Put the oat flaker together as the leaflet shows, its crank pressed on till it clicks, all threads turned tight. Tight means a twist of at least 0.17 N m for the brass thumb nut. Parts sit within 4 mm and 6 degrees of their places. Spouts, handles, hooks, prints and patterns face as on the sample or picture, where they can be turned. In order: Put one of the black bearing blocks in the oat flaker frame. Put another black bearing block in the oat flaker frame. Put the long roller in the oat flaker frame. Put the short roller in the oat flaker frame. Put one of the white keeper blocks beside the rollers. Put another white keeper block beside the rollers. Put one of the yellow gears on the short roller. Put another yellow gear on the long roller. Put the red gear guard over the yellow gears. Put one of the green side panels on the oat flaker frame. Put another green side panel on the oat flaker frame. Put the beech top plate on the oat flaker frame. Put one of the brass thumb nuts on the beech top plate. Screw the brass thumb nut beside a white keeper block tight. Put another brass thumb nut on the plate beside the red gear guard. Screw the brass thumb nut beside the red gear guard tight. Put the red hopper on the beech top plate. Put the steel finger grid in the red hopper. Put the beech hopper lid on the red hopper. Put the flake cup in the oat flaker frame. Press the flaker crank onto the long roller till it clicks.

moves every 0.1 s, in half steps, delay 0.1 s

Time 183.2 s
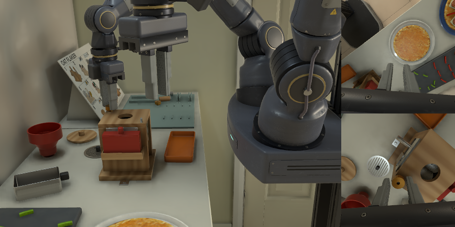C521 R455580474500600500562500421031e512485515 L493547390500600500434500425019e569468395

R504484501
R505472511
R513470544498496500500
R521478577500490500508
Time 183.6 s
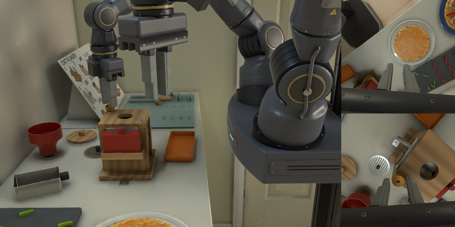C521 R455577476500600500562500422031e514483518 L493547389500600500434500425019e569468395

R524490599500482500500
R526498607500476500500
R526506609500472500500
R528508608500470500500
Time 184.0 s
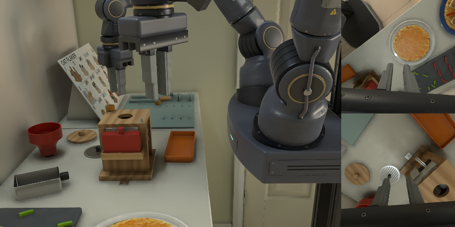C521 R460575496500600499572500431038e521478533 L493547390500600500434500425019e569468395

R528512607500470500500
R526512609502470500500
R526514607502470500500
R525516605500468500500
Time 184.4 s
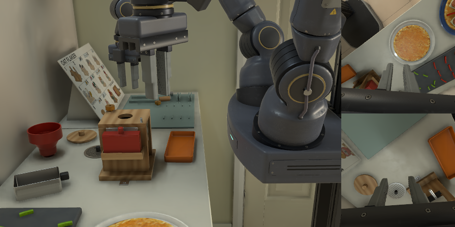C521 R465578518500600500586500448039e527476545 L493547390500600500434500425019e569468395

R526518607500468500500
R525520605502470500500
R526522607502470500500
R527522603500470500500
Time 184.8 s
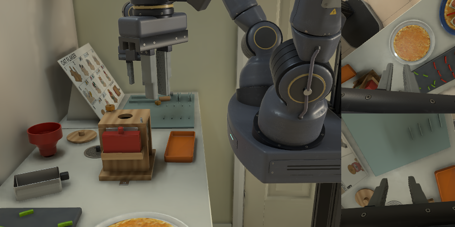C521 R470582540500600500595500469039e532477554 L493547390500600500434500425019e569468395

R527526605500470500500
R527528605500468500500
R525532605500468502500
R524534599500470502500
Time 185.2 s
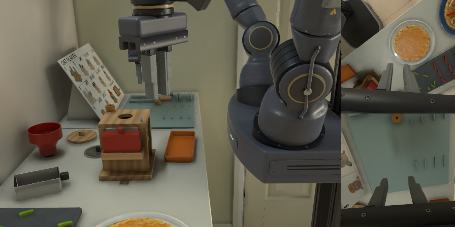C521 R475588562500600499600500490039e535479562 L493547390500600500434500425019e569468395

R523540597502472500500
R522548593502474500500
R519560580500480500500
R517564562500486500500
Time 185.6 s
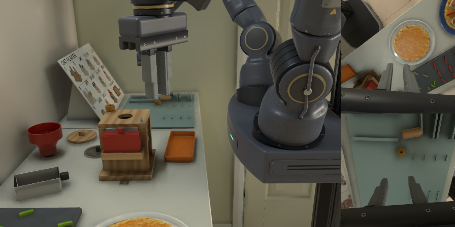C521 R480597582500600500600500509039e534485571 L493547390500600500434500425019e569468395

R510556535
R505538511
R502518501
hold
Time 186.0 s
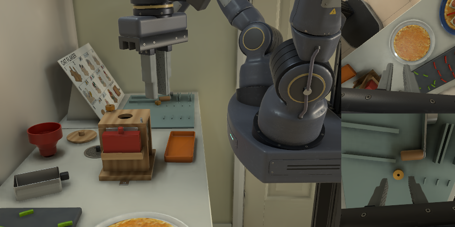C521 R481608588501600499599499514039e531490574 L493547390500600500434500425019e569468395

hold
hold
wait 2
R501498498
hold
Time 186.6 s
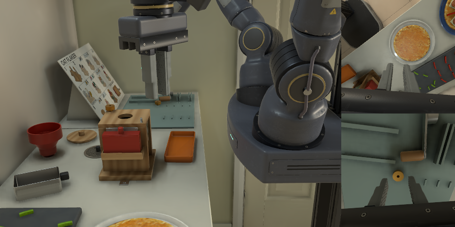C521 R481608588501600499599500514039e531490574 L493547390500600500434500425019e569468395

R501498498
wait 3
R502506500500500502500
R502516500
R502528500
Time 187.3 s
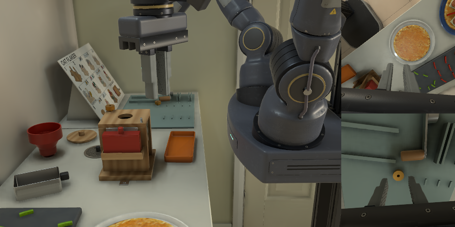C521 R481609588500600500599500514039e530491575 L493547390500600500434500425019e569468395

R500536500
R502534500502500500500
R502522501
R502508500
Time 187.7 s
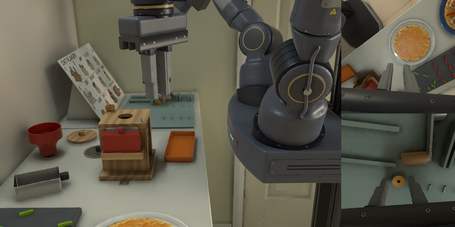C521 R481616588500600500599500514039e527495576 L493547390500600500434500425019e569468395

R502502500
hold
R502498500500500500482
hold
hold
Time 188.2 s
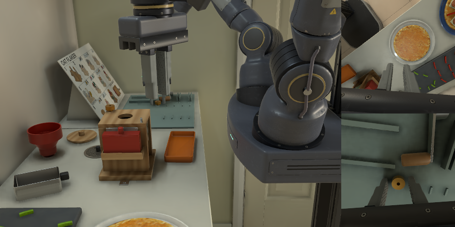C521 R481617588500600501599500514039e526495576 L493547390500600500434500425019e569468395

hold
hold
hold
R502484500
R501468494
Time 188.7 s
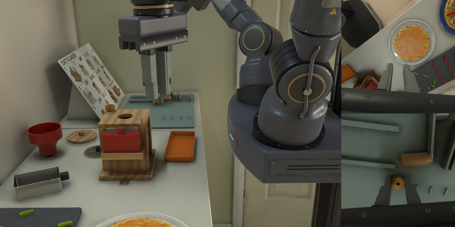C521 R481616588500600500599500514024e527494576 L493547390500600500434500425019e569468395

R500448473500494500500
R502438448500488500500
R498436424500480500500
R499448412500472500500
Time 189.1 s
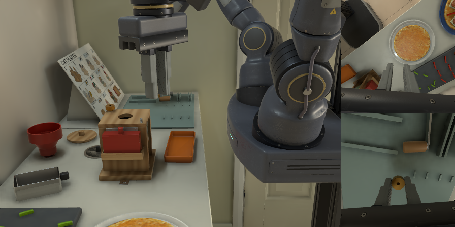C521 R481604579500600501598500521024e532486570 L493547390500600500434500425019e569468395

R498460408500466500500
R499466412500462500500
R498468414498462500500
R498472416498462500500
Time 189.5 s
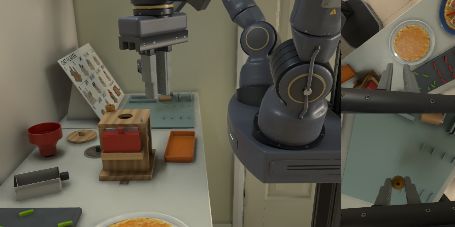C521 R480597561499600501589500545024e534481565 L493547390500600500434500425019e569468395

R499472412500462500500
R499474412500462500500
R499474412500462498500
R499474412500462498500
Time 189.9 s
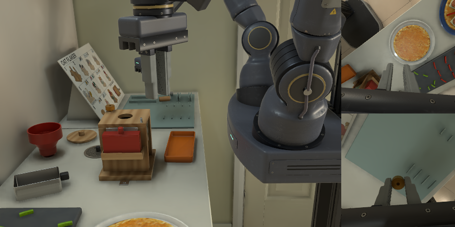C521 R480592543500600501574500568024e534479560 L493547390500600500434500425019e569468395

R499476410500462500500
R499478412498462500500
R500478414498462500500
R498478414498462500500
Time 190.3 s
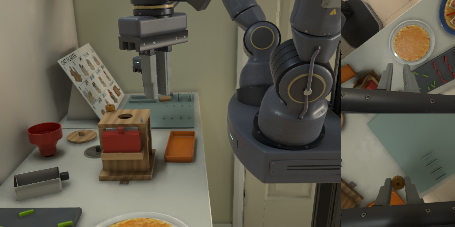C521 R479587524500600500552500585024e531478556 L493547390500600500434500425019e569468395

R499478412500462500500
R499478412500464500500
R500478416500464500500
R500478414500462500500
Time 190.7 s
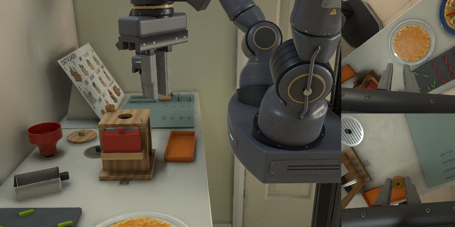C521 R479583506500600501527500596024e526479550 L493547390500600500434500425019e569468395

R500480414500462500500
R499480412498462500500
R501480411498462500500
R502480413500462500500
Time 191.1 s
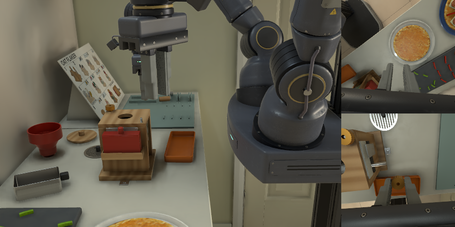C521 R478579488500600500500500600024e519481543 L493547390500600500434500425019e569468395

R501480411500462500500
R499480412500462500500
R499480410498464500500
R502482405498468500500
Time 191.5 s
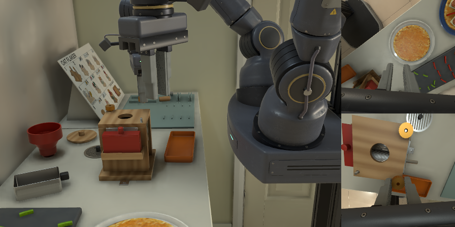C521 R478575469500600500474500596024e512485532 L493547390500600500434500425019e569468395

R503488401500476500500
R503498411500484502500
R503512444
R504522481498498500500
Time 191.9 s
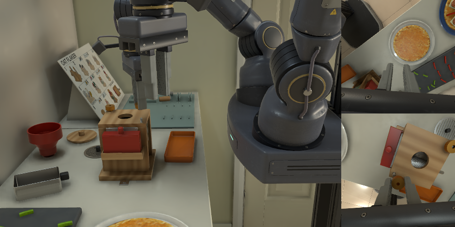C521 R478575451499600501461499592024e507489519 L493547389500600500434500425019e569468395

R502518500
hold
R502500501
hold
hold
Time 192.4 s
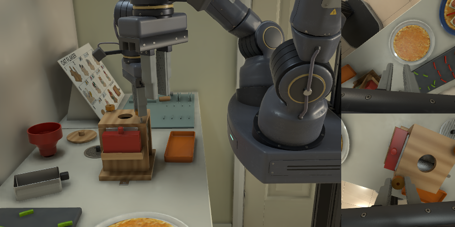C521 R478577451500600500461500592024e506490519 L493547390500600500434500425019e569468395

hold
R503498503
R503498505
hold
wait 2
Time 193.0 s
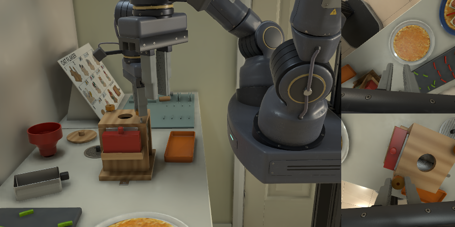C521 R479577451500600500461500592024e506490519 L493547390500600500434500425019e569468395

R500500502
R500504502
R502506501
R503508503
R503510503
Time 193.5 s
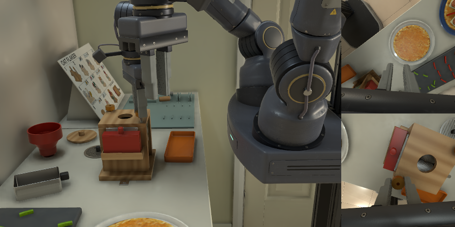C521 R478578451500600500461500592024e506491519 L493547390500600500434500425019e569468395

R503512503
R502512501
R502510501
hold
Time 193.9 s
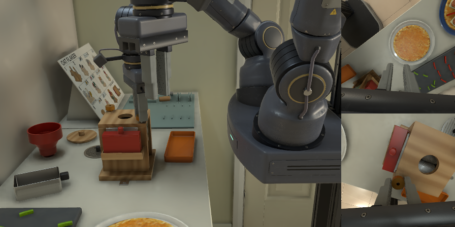C521 R479581451500600500461500592024e505491519 L493547390500600500434500425019e569468395

hold
R500498502
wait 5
R500498502498524500500
R500498502498550500500
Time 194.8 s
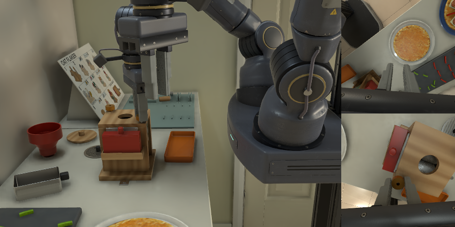C521 R479581451500600500466500594024e506491519 L493547390500600500434500425019e569468395

R500498502500582500500
R500498502500604500500
R500498502500614500500
R500498502500616500500
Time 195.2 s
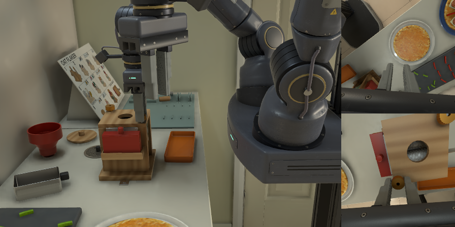C521 R479581451500600500533500594024e509487515 L493547390500600500434500425019e569468395

R501498504500616500500
R501498504500618500500
R501498504500618500500
R501498504500616500500
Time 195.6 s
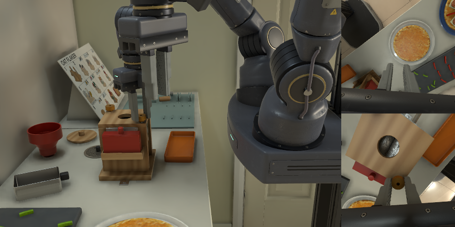C521 R478581451500600499591500540024e514484510 L493547389500600500434500425019e569468395

R501498504500618500500
R503498503500616500500
R503498503500618500500
R503498503500618500500
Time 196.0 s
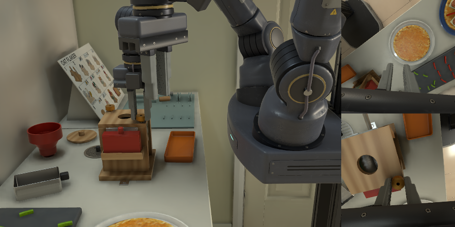C521 R478581451499600500591500458024e520481504 L493547389500600500434500425019e569468395

R503498503500616498500
R503498503500618498500
R503498503500616500500
R503498503498618500500
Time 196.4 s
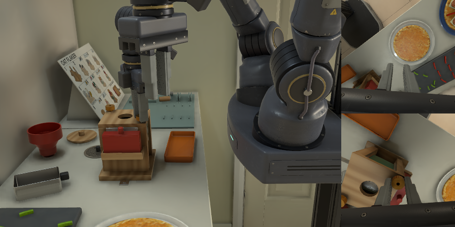C521 R478581451499600500531500405024e525479498 L493547390500600500434500425019e569468395

R503498503498618500500
R503498503500616500500
R503498503498616500500
R502498501498616500500
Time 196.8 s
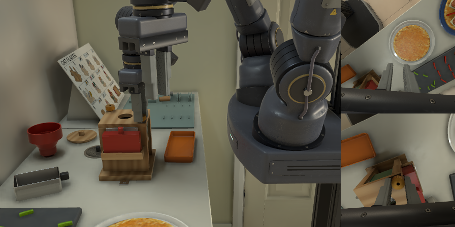C521 R478581452499600500450500413024e531479492 L493547390500600500434500425019e569468395

R502498501500618500500e531506458
R502498501500618500500
R502498501498616500500
R502498501498614500500
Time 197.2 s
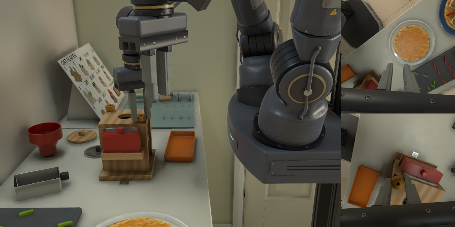C521 R478581452500600500402499479024e537480484 L493547390500600500434500425019e569468395

R502498501500618500500
R502498501500612500500
R502498501500586500500
R502498501500552500500
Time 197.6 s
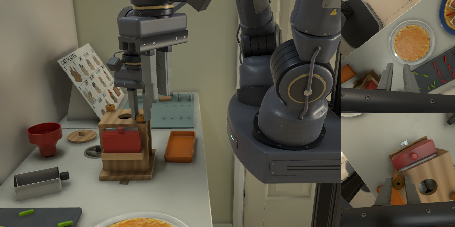C521 R478581452500600500414500552024e542483476 L493547390500600500434500425019e569468395

R502496501498536500500
R502498501498534500510
R502498501500526500509
R502498501500518500500
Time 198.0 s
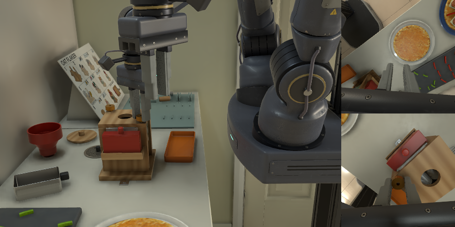C521 R479581452499600500429500570024e544484474 L493547390500600500434500425019e569468395

hold
hold
hold
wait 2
R500498502500478500500
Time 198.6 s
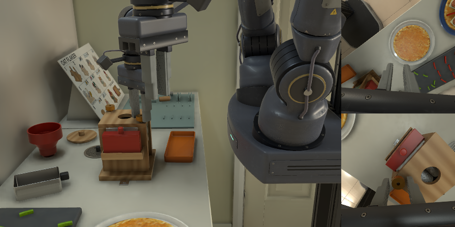C521 R479581451499600500432500573033e544484474 L493547390500600500434500425019e569468395

R500498502500450500500
R500498502500420500500
R503498503500398500500
R503498503500388500500
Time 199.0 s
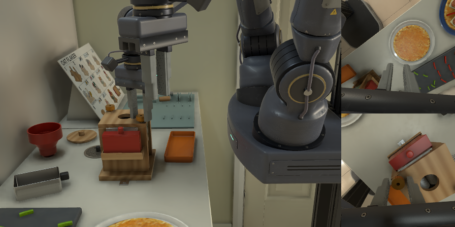C521 R478581451500600500408500539033e540482479 L493547390500600500434500425019e569468395

R502498501500382500500
R502498501500382500500
R502498501500382500500
R503500503500384500500e476494530
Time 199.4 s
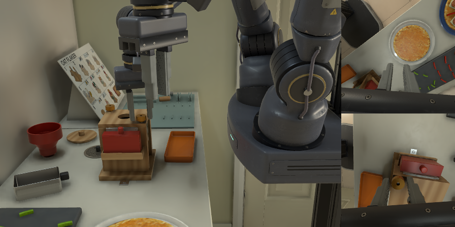C521 R478581451500600500409500458033e534480487 L493547390500600500434500425019e569468395

R502498501500384500500
R502498501500382500500
R500498502500384500500
R500498502500384500500
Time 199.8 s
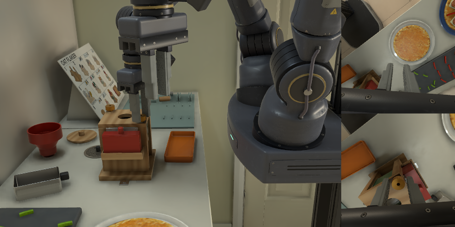C521 R479581451500600500470500405033e529479494 L493547390500600500434500425019e569468395

R502498501500384500500
R502498501500386500500
R502500501500386500500
R502500501500382500500
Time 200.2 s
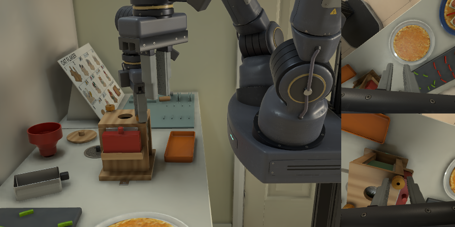C521 R478581451500600500550500414033e523480501 L493547390500600500434500425019e569468395

R503498503500384500500
R503498503500384500500
R502498501500384502500
R502500501500384502500
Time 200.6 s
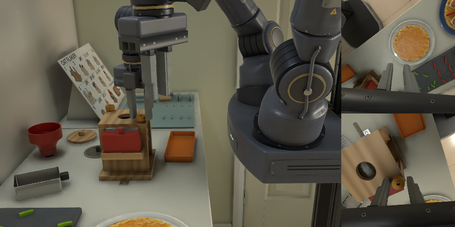C521 R478581452500600500598500480033e518482507 L493547390500600500434500425019e569468395

R502500501500384500500
R500500502500382500500
R500498502500384500500
R503498503500384500500
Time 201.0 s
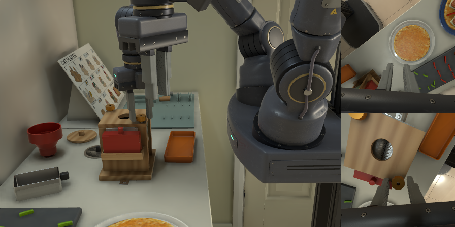C521 R478581451500600500581501558033e512485512 L493547390500600500434500425019e569468395

R502498501500384500500
R502500501500382500500
R502500501500384502500
R503498503500396502500
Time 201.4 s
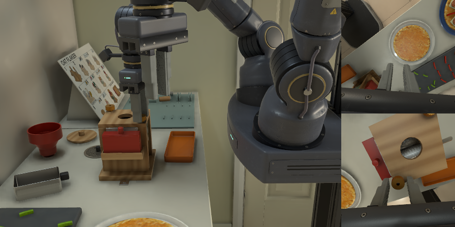C521 R478581451500600500511500599033e507489517 L493547390500600500434500425019e569468395

R502498501500412500500
R502498501500432500500
R500500502500448500500
R502500501500458500500
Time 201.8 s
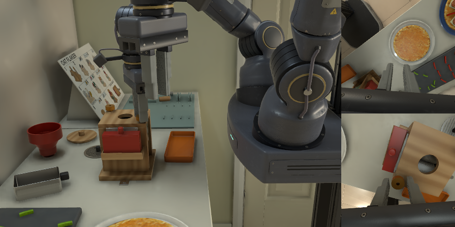C521 R478581451500600500455500589033e504492520 L493547390500600500434500425019e569468395

R502498501500460500488
R502498501500470500500
R503498503500480500500
hold
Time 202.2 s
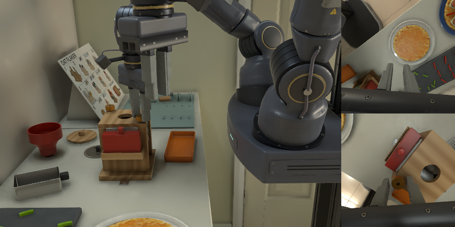C521 R478581451500600500434500575033e503494521 L493547390500600500434500425019e569468395

hold
R500500502
hold
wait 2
R500500502498524500500
